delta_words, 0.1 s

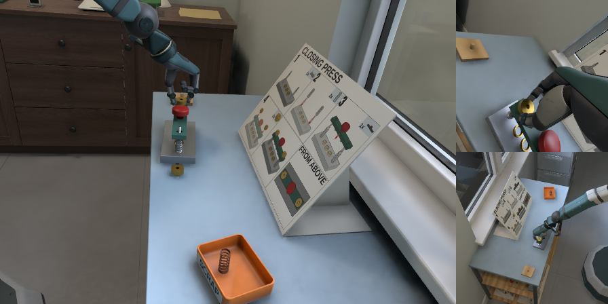R -81 403 924, 0 100 0, 87 0 49, 15, tips 14 24 124, 16 64 125, 7 44 71. Camera 502, 5 51 86, 99 -10 0

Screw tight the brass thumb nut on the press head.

R up 1 open 6t500496500i501505500m500500499
